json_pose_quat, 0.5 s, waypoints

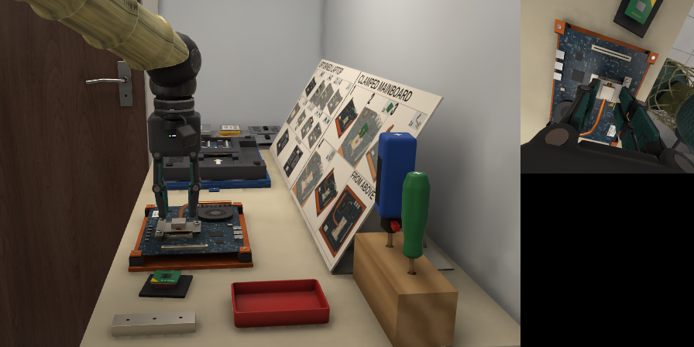R 546 119 78, 0 0 -100, -95 -31 0, 35. Base. Camera 874 -703 365, -22 94 -26, 97 23 0
{"arm": {"position": [0.546, 0.119, 0.078], "rotation": [0.001, 0.810, -0.586, 0.000], "gripper": 0.035}, "base": [0.000, 0.000, 0.000]}

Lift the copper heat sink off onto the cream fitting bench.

{"arm": {"position": [0.546, 0.118, 0.074], "rotation": [0.001, 0.810, -0.587, 0.000], "gripper": 0.032}}
